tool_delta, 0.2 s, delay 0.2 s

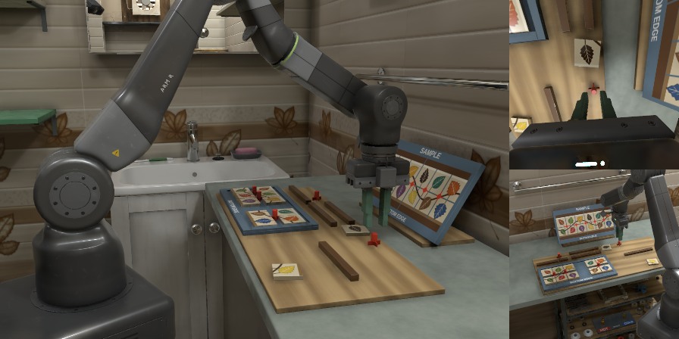R 234 304 895, 0 100 0, 98 0 21, 22. Base. Camera 1215, 0 22 98, 100 1 0

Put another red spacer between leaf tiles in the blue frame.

R500500514 B500500500
